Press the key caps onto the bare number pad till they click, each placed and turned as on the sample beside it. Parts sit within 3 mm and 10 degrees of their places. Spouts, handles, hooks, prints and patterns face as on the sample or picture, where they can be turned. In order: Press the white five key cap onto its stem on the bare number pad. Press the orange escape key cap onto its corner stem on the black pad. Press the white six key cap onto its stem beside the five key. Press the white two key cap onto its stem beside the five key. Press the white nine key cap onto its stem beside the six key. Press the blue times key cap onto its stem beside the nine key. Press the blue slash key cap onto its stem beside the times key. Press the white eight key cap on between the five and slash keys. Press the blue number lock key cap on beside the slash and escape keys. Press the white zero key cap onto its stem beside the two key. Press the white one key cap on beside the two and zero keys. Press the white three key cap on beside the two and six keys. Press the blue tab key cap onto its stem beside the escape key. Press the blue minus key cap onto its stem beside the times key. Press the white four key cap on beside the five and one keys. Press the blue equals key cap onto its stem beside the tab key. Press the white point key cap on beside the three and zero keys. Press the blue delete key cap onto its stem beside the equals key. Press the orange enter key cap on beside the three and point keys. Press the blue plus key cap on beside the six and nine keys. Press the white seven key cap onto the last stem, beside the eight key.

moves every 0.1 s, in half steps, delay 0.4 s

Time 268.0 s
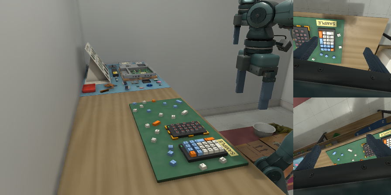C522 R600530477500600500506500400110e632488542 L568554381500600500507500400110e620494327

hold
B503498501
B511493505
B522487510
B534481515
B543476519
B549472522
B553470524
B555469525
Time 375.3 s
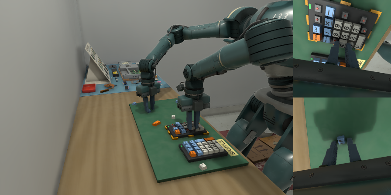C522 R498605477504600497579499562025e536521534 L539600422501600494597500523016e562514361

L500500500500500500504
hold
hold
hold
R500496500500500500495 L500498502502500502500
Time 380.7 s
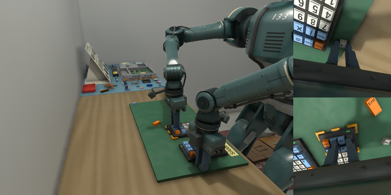C522 R523601430506600501477500597020e530521499 L536606374495600497541499409016e585512332

R494498498498500506487 L500480500
L500480500
L500484500
R498504500 L500488500
R498508500 L500490500
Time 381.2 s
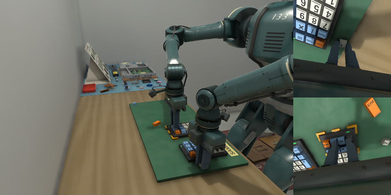C522 R522601430502600501477500597020e530520500 L536604374495600497541499409016e586511331

R500512500 L498494500
R500512500 L498496500
hold
R502512500500500500500
hold
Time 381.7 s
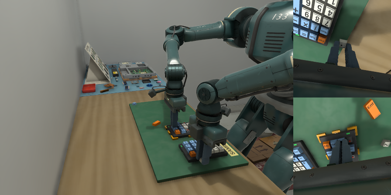C522 R521601430501600500477500597003e530521500 L536600374495600497541499409016e587509331

hold
hold
R500504502 L500492504502492498500
R498494506500500500522 L503484510502482498500
R491484517500496500500 L505480520502466500500
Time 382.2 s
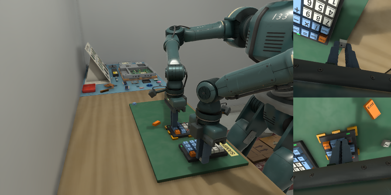C522 R521601430500600500477500597003e530521500 L536599374495600497541499409016e587508331

R484478529500494500500 L508482532502450500500
R475484547500490498500 L506490544502430500500e477492519
R465494562500486498500 L509498554504412498500e471496526
R452500581500484498500 L514500565504400498500e466502532
R447502593502480498500 L516500573504392498500e464506536
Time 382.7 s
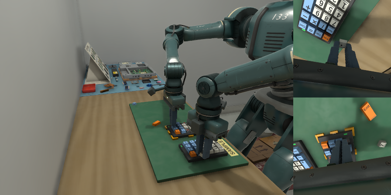C522 R520599433500600500475500597003e530520501 L537596377496600498557500418016e587507331

R441500599502476500500 L517500585504390498500
R442502603502474500500 L519500593502392498500
R440500605502472498500e517494559 L519500597502392498500
R438502608502470498500e517492549 L519502597502388498500
R436506608502470498500 L519504589500386496500
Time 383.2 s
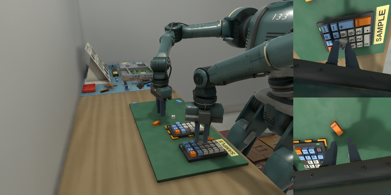C522 R508598453502600501461500592025e530517517 L540596394499600498600501492016e579507338

R438510606502472498500 L514504581500388496500
R443512597502476498500 L514508569498394496500
R449510585500480500500 L511506559498402496500
R460510570500484500500 L510506545498418498500
R469510554502488500500 L508506536498436498500
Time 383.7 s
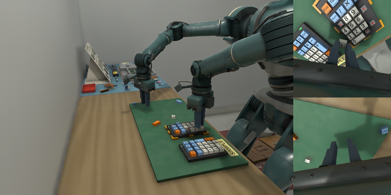C522 R491599482504600503438500578025e535517532 L544596419502600499558499581016e566510353

R478506537502492500500 L505504526500456498500
R487504521500494500500 L503502516500472500500
R495502510 L500502506500486500500
hold
L500500500
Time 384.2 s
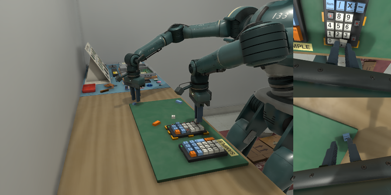C522 R480602502504600504427500568025e537520536 L547598433505600500486501599015e561515365

hold
L500500500
R500506500 L500504500
R500514500500502500500 L500510500
R500520498 L500514500
R500520498 L500512500e498498504
R500516500 L500508500
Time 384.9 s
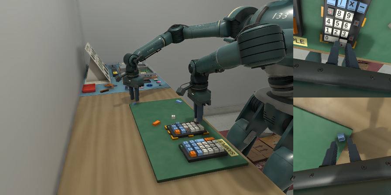C522 R479602504504600504426500567025e537520536 L547598435505600501477500597015e561516366

R500510500 L500504502
hold
L500502500
R500500500500500500487 L500502498500498500510
L500500500500498500504
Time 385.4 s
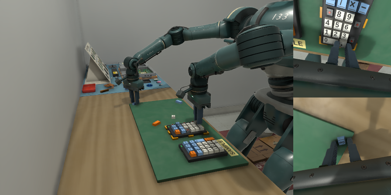C522 R479607504504600504426501567025e537523535 L547601435505600501477500597015e560516367

hold
L500500500
hold
R500494500500500500495 L498498498498500502500
R500488500 L496496498498500504500
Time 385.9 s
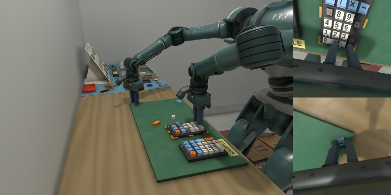C522 R479607504504600504426500567018e537523535 L547601435505600501477500597022e560517367

R500482502 L494496500498500506500
R500482502 L494498498498500508488
R500482500 L496498498
R500484500
R500486500 L500504500
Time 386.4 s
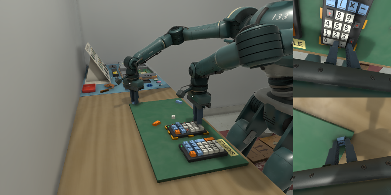C522 R479605504504600504426500567016e537523535 L546600434503600500477501597019e560516367

R500490500 L500510500
R500494500 L500512500
R500496500 L500510500
L500510500
hold
